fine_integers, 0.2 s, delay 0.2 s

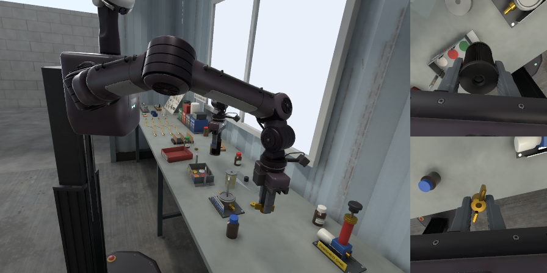R 579 -324 243, 0 0 -100, 19 -98 0, 20. L 483 156 241, 1 0 -100, -44 -90 0, 44. Base. Camera 356 -852 626, 7 94 -32, 100 -4 7
57934,-32407,24329,31251,2992,54,1989,48322,15603,24089,30578,-7167,89,4435,0,0,0

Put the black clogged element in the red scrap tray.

57916,-32357,24373,31253,2992,58,145,45229,24948,24051,30862,-5739,107,3467,1,-5,-2
